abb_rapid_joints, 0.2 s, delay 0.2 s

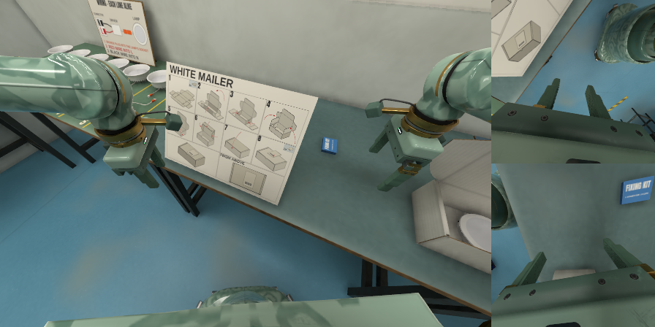R joints 76 74 -56 125 136 -128 24, 407 -346 137, -1 -1 -100, 94 -33 -1, 110. L joints 129 47 -116 126 128 -90 9, 419 195 136, 0 0 -100, -100 1 0, 50. Torso joints 243. Base. Camera 183 -4 468, 60 -4 -80, -6 -100 0
T_ROB_R: MoveAbsJ [76.1,74.5,-55.5,124.8,135.7,-128.1,23.5], vmax, fine, tool0;
T_ROB_R: g_MoveTo 109.7;
T_ROB_L: MoveAbsJ [128.8,47.3,-116.1,125.6,127.9,-89.7,8.9], vmax, fine, tool0;
T_ROB_L: g_MoveTo 49.7;
Set_torso [242.5];
Set_base [0.0,0.0,0.0];

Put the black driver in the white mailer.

T_ROB_R: MoveAbsJ [76.0,74.8,-55.4,125.0,135.6,-127.8,23.2], vmax, fine, tool0;
T_ROB_L: MoveAbsJ [129.0,47.2,-116.1,125.8,127.9,-89.7,9.2], vmax, fine, tool0;
Set_base [17.4,20.3,0.8];
